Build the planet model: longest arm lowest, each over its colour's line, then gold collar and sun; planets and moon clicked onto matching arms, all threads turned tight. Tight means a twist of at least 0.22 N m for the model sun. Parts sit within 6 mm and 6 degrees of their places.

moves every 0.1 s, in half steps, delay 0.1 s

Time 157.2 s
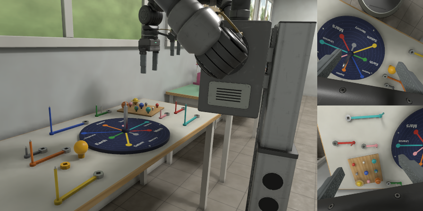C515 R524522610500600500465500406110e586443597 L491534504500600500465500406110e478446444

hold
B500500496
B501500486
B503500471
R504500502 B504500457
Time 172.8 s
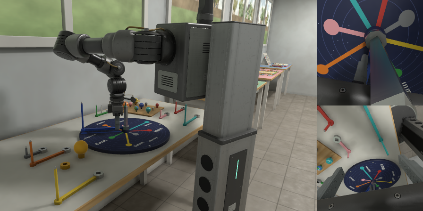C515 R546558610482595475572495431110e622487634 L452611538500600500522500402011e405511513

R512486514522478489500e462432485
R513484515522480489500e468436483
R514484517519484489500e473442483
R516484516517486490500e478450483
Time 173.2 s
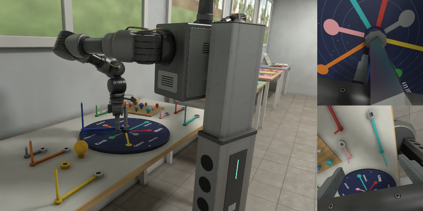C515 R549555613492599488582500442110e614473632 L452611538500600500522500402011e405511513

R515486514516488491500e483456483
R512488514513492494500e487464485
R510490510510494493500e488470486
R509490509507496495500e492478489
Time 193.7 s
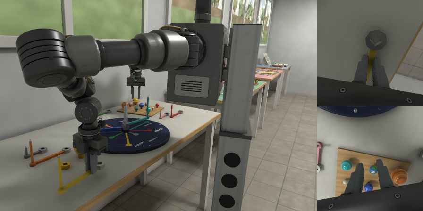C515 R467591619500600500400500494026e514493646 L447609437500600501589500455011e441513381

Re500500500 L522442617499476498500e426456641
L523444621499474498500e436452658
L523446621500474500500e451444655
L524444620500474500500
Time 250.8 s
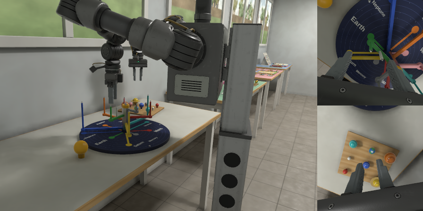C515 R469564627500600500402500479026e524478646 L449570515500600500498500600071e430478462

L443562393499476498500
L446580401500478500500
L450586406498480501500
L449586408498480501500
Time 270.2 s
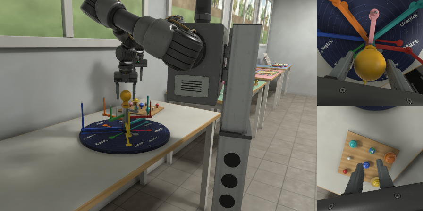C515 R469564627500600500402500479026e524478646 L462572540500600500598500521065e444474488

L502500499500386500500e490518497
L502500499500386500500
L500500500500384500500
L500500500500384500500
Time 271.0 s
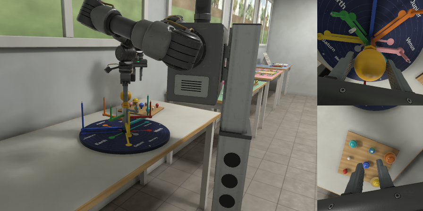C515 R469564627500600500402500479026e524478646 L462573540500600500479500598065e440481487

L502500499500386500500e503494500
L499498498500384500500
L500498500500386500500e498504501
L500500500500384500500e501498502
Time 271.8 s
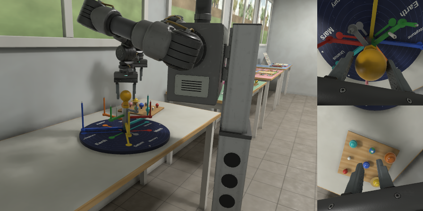C515 R469564627500600500402500479026e524478646 L462573540500600500402500479065e440482487

L499498498500452500500
hold
L500500500
L500500500500500500476
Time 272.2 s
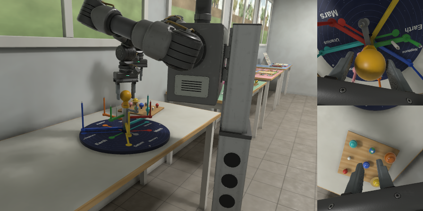C515 R469564627500600500402500479026e524478646 L462572540500600500414500450065e440481487

L500500500
hold
hold
hold
hold
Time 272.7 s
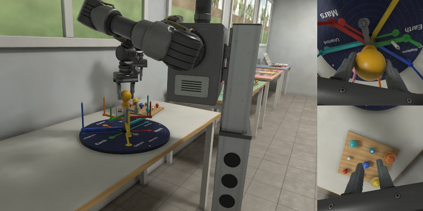C515 R469564627500600500402500479026e524478646 L462572540500600500414500449054e440481487

L500500500500524500500
L500500500500566500500e506484501
L500500500500600500500
L500500500500614500500
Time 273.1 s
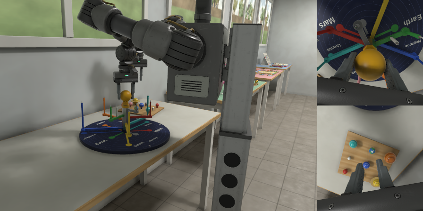C515 R469564627500600500402500479026e524478646 L462572540500600500403500475054e441480487

L500500500500616500500e512476504
L500500500500616500500
L502500499500616500500
L502500499500614500500e516476506
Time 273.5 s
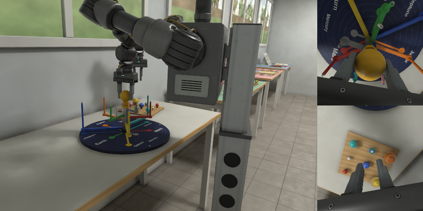C515 R469564627500600500402500479026e524478646 L462573540500600500419500559054e443475488

L502500499500614500500
L502500499500614500500
L502500499498614501500
L502500499498614501500e523474511
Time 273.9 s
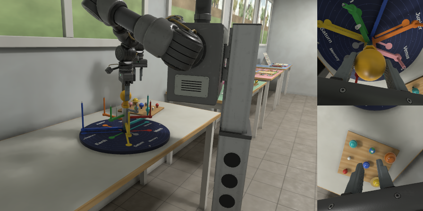C515 R469564627500600500402500479026e524478646 L462573540500600500475500597054e445471488

L502500499500614500500
L502500499500616500500
L502500499500616500500
L502500499500616500500e512490506
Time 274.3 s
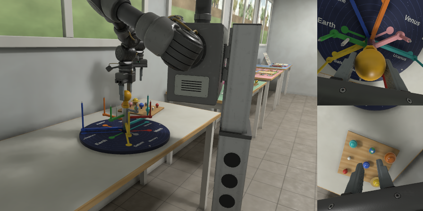C515 R469564627500600500402500479026e524478646 L462573540500600500551500586054e449467490

L502500499500614500500
L502500499500614500500e504498502
L502500499500616500500e498502501
L502500499500614500500
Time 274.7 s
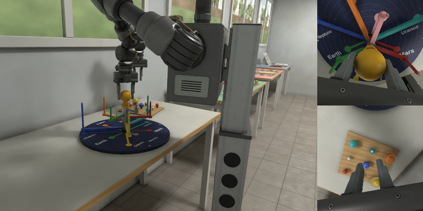C515 R469564627500600500402500479026e524478646 L462573540500600500597500525054e451465490

L502502499500614500500e497504500
L502502499500616500500
L502502499500616500500e497504500
L502502499500616500500e498500501
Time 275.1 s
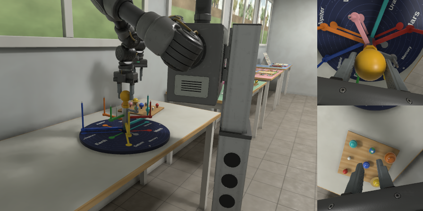C515 R469564627500600500402500479026e524478646 L462573540500600500586500449054e451465491

L500502500500616500500e496502498
L500502500500614500500e496502498
L500502500500616500500
L500502500500614500500
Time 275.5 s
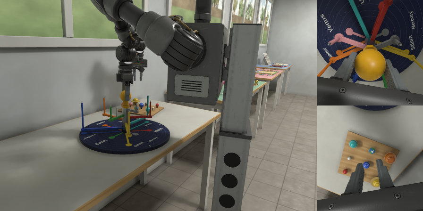C515 R469564627500600500402500479026e524478646 L462573540500600500515500401054e451465491

L500502500502614499500
L500502500500614500500
L500502500500590500500
L500502500500550500500
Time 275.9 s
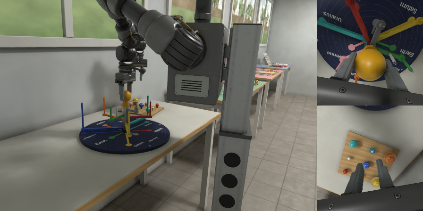C515 R469564627500600500402500479026e524478646 L462573540500600500450500414054e454462492

hold
hold
hold
L500502500500500500511
hold
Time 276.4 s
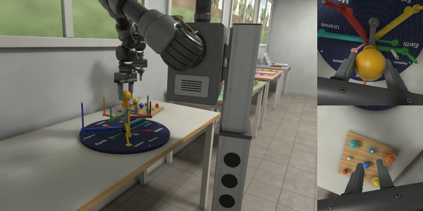C515 R469564627500600500402500479026e524478646 L462573540500600500439500421054e455461492

hold
hold
L500498500500476500500
L502498499500434500500
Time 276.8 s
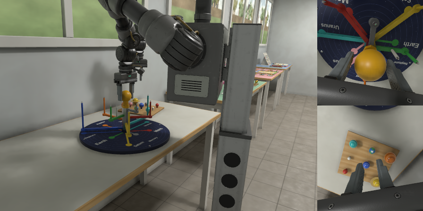C515 R469564627500600500402500479026e524478646 L462573540500600500439500421065e455461493

L500500500502400499500
L500500500502386499500e480518489
L499500498500386500500
L499498498498386501500
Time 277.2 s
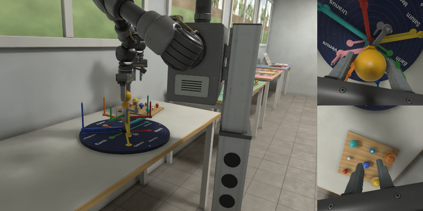C515 R469564627500600500402500479026e524478646 L462573540500600500491500400065e451464491

L500500500500384500500
L500500500500386500500
L500500500500386500500
L500500500500384500500
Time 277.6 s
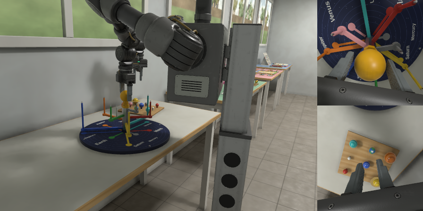C515 R469564627500600500402500479026e524478646 L462573540500600500571500430065e447470489

L500500500500384500500e488518496
L500500500500386500500
L500500500500384500500
L502500499500386500500
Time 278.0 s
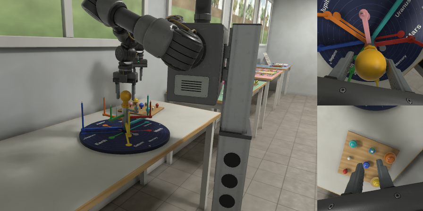C515 R469564627500600500402500479026e524478646 L462573540500600500600500501065e444474488

L500500500500386500500
L500500500498386501500
L500500500500386500500
L500500500500386500500e492518499
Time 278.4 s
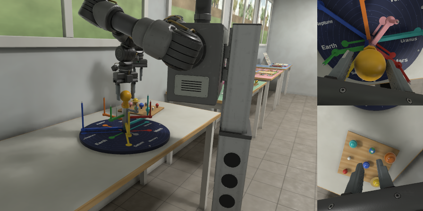C515 R469564627500600500402500479026e524478646 L462573540500600500577500564065e442478488

L500500500500384500500
L500500500500384500500e498508501
L502500499500386500500e500500500
L499500498500386500500
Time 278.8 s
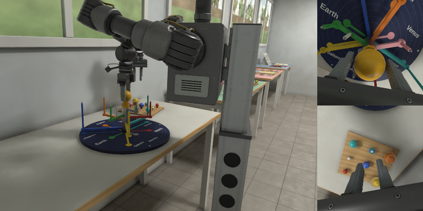C515 R469564627500600500402500479026e524478646 L462573540500600500508500600065e440481487

L500500500500384500500e500500500
L500500500500386500500e503496500
L500498500500386500500
L502500499499386498500e500498500
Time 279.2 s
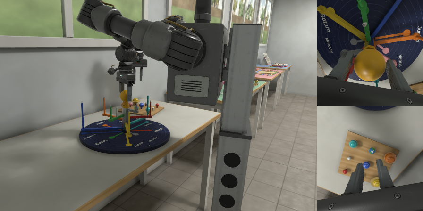C515 R469564627500600500402500479026e524478646 L462573540500600500435499576065e440481487

L502500499500386500500e501496502
L499500498500384500500
L500500500500384500500e497508500
L500500500500384500500e500500500
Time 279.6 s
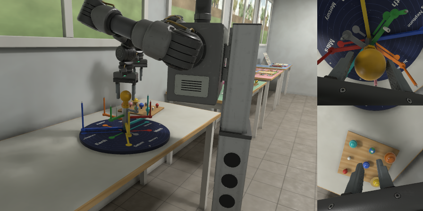C515 R469564627500600500402500479026e524478646 L462573540500600500400500509065e440482487

L500500500500410500500
L502500499500450500500e499498498
hold
L499498498500498500500
